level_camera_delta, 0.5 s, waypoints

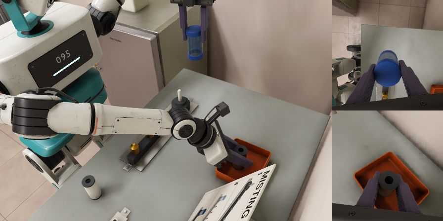R 155 656 455, 66 74 11, 16 0 -99, 34. L 45 461 805, 0 100 0, 92 0 -39, 51. Base. Camera 695, -7 70 71, 99 10 0

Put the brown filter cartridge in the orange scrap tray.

R499499500500500500517 L500500500500500500490
